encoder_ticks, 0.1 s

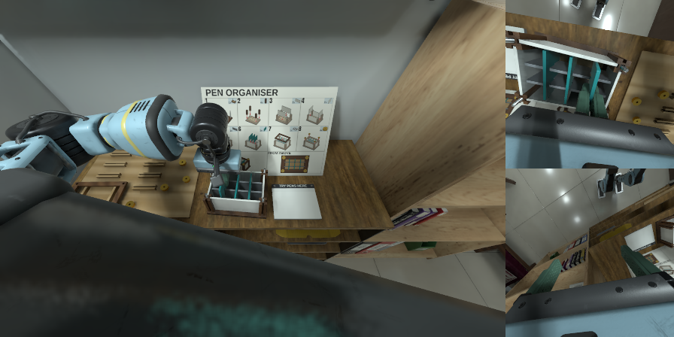R joints 18 120 29 130 -50 90 -132, 290 -320 359, 0 0 -100, 0 100 0, 110. L joints 89 45 -80 122 -103 95 -94, 389 174 102, 0 0 -100, -18 98 0, 4. Torso joints 471. Base. Head 15 53. Camera 141 19 542, 58 15 -80, 26 -97 0
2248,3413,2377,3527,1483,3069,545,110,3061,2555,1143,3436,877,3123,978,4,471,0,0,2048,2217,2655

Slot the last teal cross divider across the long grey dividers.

2248,3413,2377,3527,1483,3069,545,110,3053,2555,1138,3433,867,3116,976,0,471,0,0,2048,2217,2655
